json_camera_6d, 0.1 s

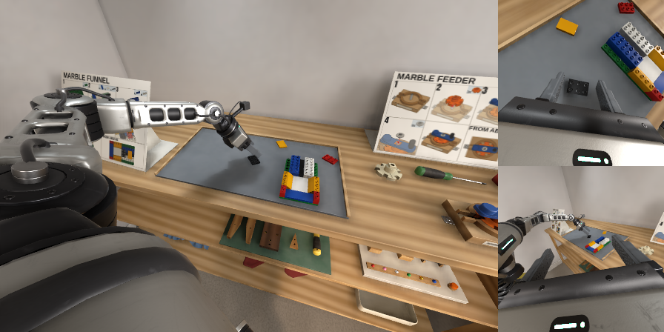R 380 70 79, -60 -44 67, 80 -40 45, 110. L 18 -62 657, 61 43 67, 36 60 -71, 60. Base. Head 43 40. Camera 1238, 0 -76 -64
{"right": {"position": [0.380, 0.070, 0.079], "rotation": [-0.068, -0.805, -0.590, 0.798, -0.399, 0.452], "gripper": 0.110}, "left": {"position": [0.018, -0.062, 0.657], "rotation": [0.704, -0.678, -0.211, 0.363, 0.599, -0.714], "gripper": 0.060}, "base": [0.000, 0.000, 0.000], "head": [0.744, 0.701]}

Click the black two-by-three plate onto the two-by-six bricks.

{"right": {"position": [0.380, 0.070, 0.078], "rotation": [-0.068, -0.805, -0.590, 0.798, -0.399, 0.452], "gripper": 0.110}, "left": {"position": [0.018, -0.058, 0.660], "rotation": [0.705, -0.676, -0.212, 0.361, 0.601, -0.713], "gripper": 0.062}, "base": [0.000, 0.000, -0.001], "head": [0.742, 0.700]}
